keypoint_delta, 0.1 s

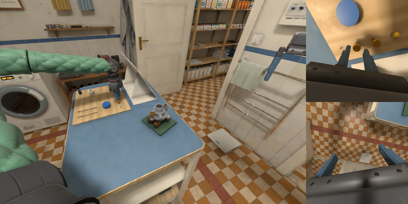R 405 157 313, 0 100 0, -77 0 64, 110. L -241 454 689, 0 100 0, 7 0 100, 34. Base. Head 26 36. Camera 1372, 0 59 81, 100 0 0

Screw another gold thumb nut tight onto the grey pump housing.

R500500500 L500511500 B500500500
